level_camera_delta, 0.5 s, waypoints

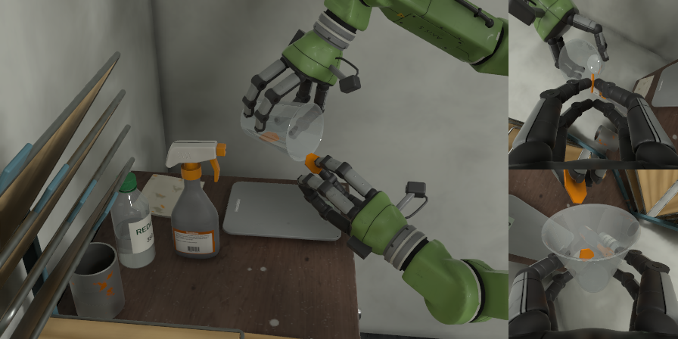R 29 398 764, -53 84 -9, -66 -48 -58, 65, tips 18 -41 146, 18 40 147, -18 36 146, -18 -37 146. L 89 445 676, -69 -25 68, 14 88 46, 1, tips 18 7 146, 18 -10 146, -18 -7 146, -18 7 146. Camera 659, 0 54 84, 100 0 0

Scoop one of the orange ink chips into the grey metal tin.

R501500500500500500485t500506499i500491499m500491499r500509499 L504520482505477472499t500499500i500501499m500502499r500498499
